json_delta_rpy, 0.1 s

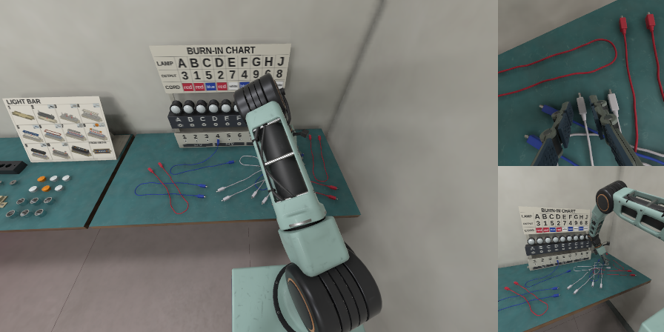R 584 -154 32, -11 -49 -86, -98 21 1, 30. Camera -3 130 708, 64 -4 -77, -6 -100 0

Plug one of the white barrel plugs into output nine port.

{"arm": {"position": {"x": -0.2, "y": -0.3, "z": -1.8}}}
